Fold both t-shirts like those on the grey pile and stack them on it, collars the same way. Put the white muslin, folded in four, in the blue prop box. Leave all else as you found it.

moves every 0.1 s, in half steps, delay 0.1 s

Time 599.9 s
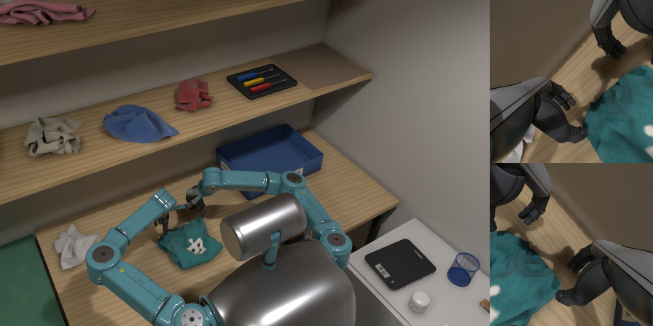C540 R466805539509599490435514575047t515516624i521578625m504578625e550765532 L436806519504599488549488414048t515485625i521421625m504421625e412752438

R489526491511484493500 L516518505496514502500
R491524492510488492500 L514514504496512502500
R494514494509494494500 L510510504
hold
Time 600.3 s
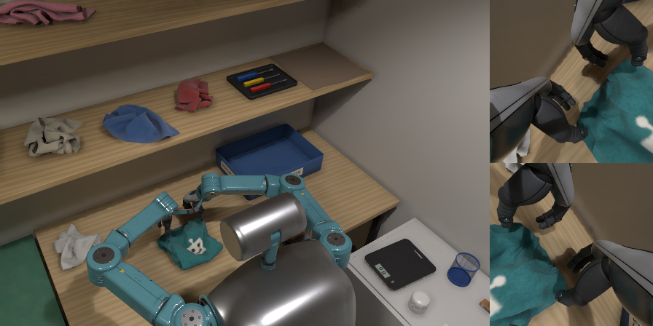C540 R464810538512599496426512566047t515516624i521578625m504578625e550768532 L438809519501599488538488408048t515485625i521421625m504421625e412754438

hold
hold
R497500498499506502500 L497500501498496499500
R495502497493510507500 L494502499501496494500
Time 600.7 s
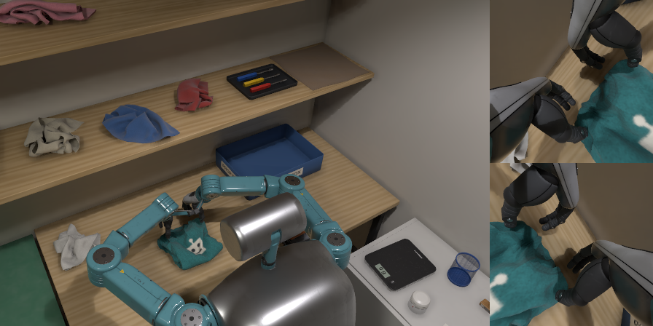C540 R464811537512599497425511565047t515516624i521578625m504578625e550768532 L439810519501599488537488408048t515485625i521421625m504421625e412755438

R497504498491512511500 L492506497503496488500
R497506498489510514500 L492510495504498486500
R497508501484510518500e523516505 L492512495507500485500
R497512501484510518500e526518504 L493514496508500484500
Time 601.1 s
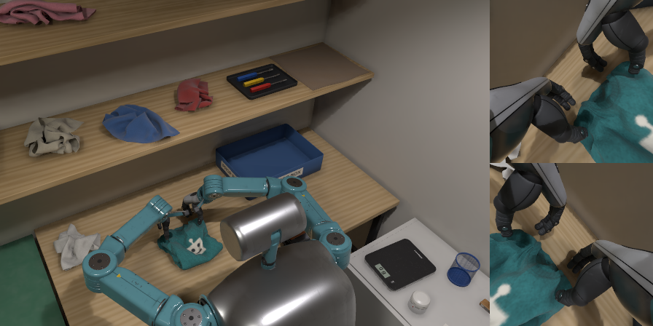C540 R463812536502599488429510569047t515516624i521578625m504578625e551771532 L438812519510599491537488408048t515485625i521421625m504421625e410757435

R498514499490508512500 L497516498506498487500
R498518496493506507500 L498520499504498493500
R497518498 L500520500
R498522499500502500500 L500522500
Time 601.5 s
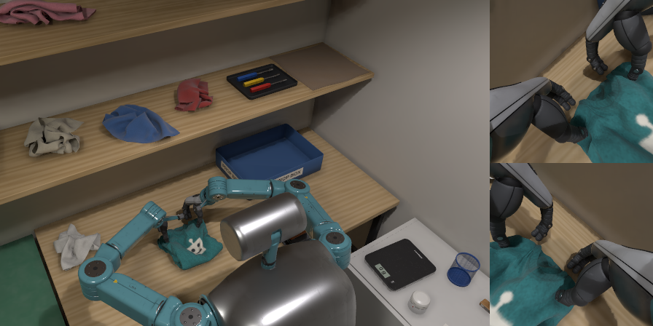C540 R462815536493598480432510572047t515516624i521578625m504578625e555774533 L437815519517598495537489408048t515485625i521421625m504421625e408761431

R498522499500502500500 L500520500
R498518499500502500500 L500518500
R498512499 L500512500
hold
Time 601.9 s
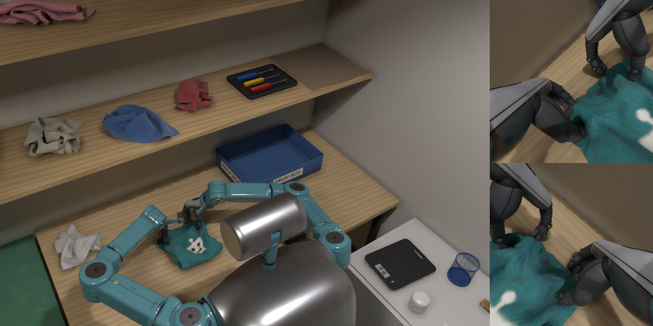C540 R461819536493598480433510573047t515516624i521578625m504578625e555777532 L437819519517598495537489408048t515485625i521421625m504421625e408763431

Rt501499500
hold
R500502500
R500508500 L500508500
R500514500 L500516500
L500516500
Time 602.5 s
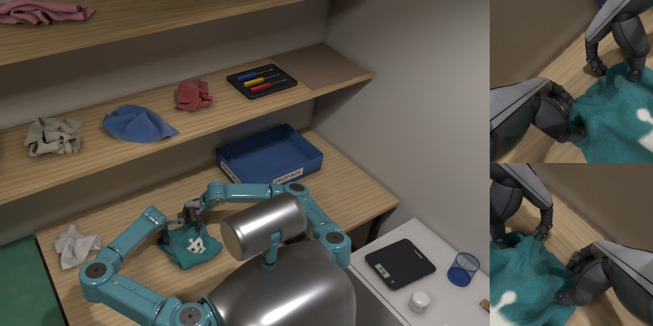C540 R461820536493598480433510573048t515515624i521578625m504578625e555777532 L437820519517598495537489408048t515485625i521421625m504421625e408763431

R500504500 L501512498
hold
Rt500501500 L501510498t499501499
L501508498
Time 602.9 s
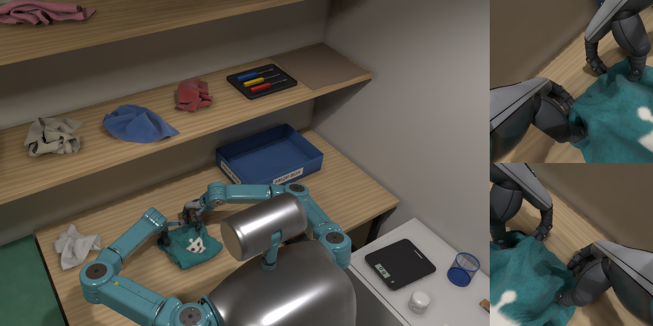C540 R461821536493598480433510573048t515515624i521578625m504578625e555778532 L437821519517599496537490408048t515485624i521421625m504423625e408764431

R500506500 Lm500498501
Li500501500
hold
Lt500499500
Lt500499501
Rt499501500m501501501
Lm500497502
Rt500503500i500498500m500498500 Lt500497500i500503500m500501501
R501506498t500505500i500496500m500495500 L500508496t500495500i500505500m500504501
R503506495t500505500i500496500 L501508494t500495500m500505500
R505504496t500505500i500496500m500495500 L504508490t500495500i500505500
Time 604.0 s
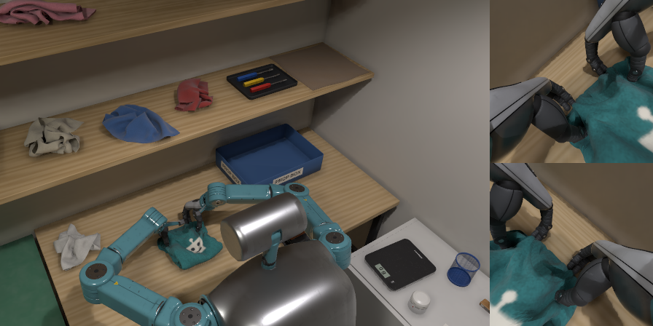C540 R461821535493598480433509573045t515516624i521576625m504576625e555778532 L437821519517599496537490408044t515483625i521425625m504423625e408764431

R505504496t500504500i500496500m500496500 L504508490t500495500i500505500m500505500
R505506496t500504500i500496500m500495500 L503508492t500495500i500505500m500504500
R505506496t500504500i500496500m500496500 L503508492t500496500i500505500m500504501
R505506496t500504500i500496500m500495500 L503506492t500495500i500505500m500504501
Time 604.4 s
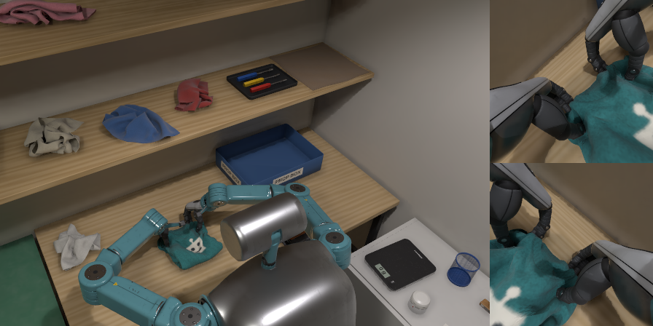C540 R462821534493598480433510573035t515520624i521571625m504570625e556778532 L438821517517598496537490408032t515477625i521431625m504429625e407764430

R505506496t500504500m500495500 L503506492t500495500i500505500m500504501
R506506494t500504500i500497500m500495500 L503508492t500495500i500505500m500505500
R506506494t500504500i500497500m500495500 L503508492t500495500i500505500m500505500
R504506493t499504500i500496500m500495500 L503508492t500495500i500506500m500505500
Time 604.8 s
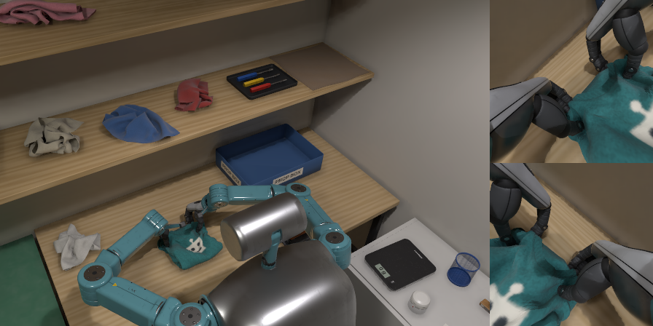C540 R463821533493598480433510573026t516525624i521567625m504565625e557778533 L438821516517598496537490408022t515472625i521436626m504434625e407764430

R503508495t499503500i500496500m500495499 L503508492t500495500i500506500m500505501
R505508496t500504500i500496500m500494499 L503508492t500495499i500507499m500505500
R506508494t500504500i500496500 L501508491t500494500i500508499m500505500
R506508494t500504500i500496500m500495500 L501508491i500508500m500506500
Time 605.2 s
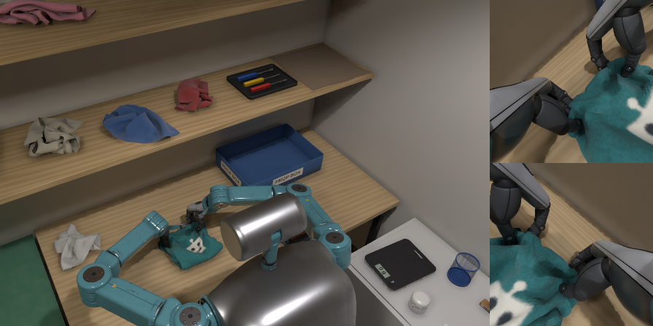C540 R464821532492598480433509573017t515529624i521562625m504560625e557778533 L439821515517598496537490408012t515468625i521440626m504441626e406764429

R506508494t500504500i500496500m500495500 L503508492t500494500i500502499m500506500
Rt500504500i500495500m500494500 Lt500499499m500507499
Rt499505500i500494500m500496499 Lm500507499
Rt499500500i500493500m500498499 L499508497i499503499m500507499
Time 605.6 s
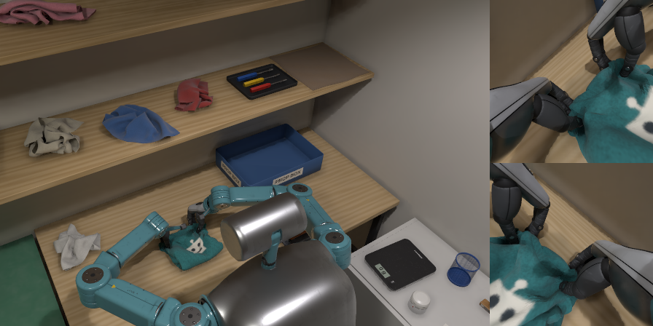C540 R465821531492598480432509573012t516531625i521560626m504557627e558779533 L439821514517598496537490408008t515466625i522441627m504445627e406764428

Ri500492499 Lt500496499m500503499
Ri500490498 L499508497t501483495i499511496m500505496
R503508499t500509498i500492497m500496498 Lt502471489i499518492m501509494
Rt501522493i499485494m500492496 L499508497t504463483i498523489m501512493
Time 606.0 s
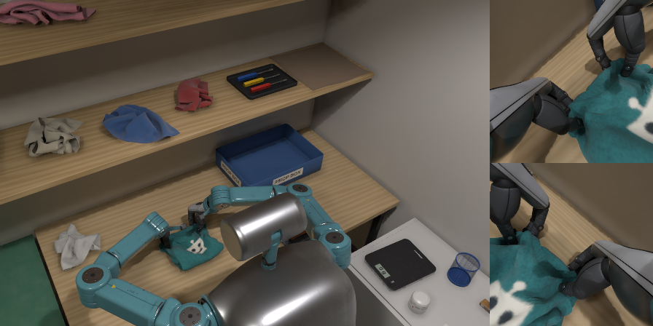C540 R465821531492598480433509573012t516529625i521555627m504557626e558779533 L439821514517598496537489408006t516467625i521443626m504448626e406765428

Rt503534486i497478489m500488494
Rt504537484i497477488m501488494
Rt504536484 Lt503466483m499513493
Rt504536483i497477488m501488494 Li496522489
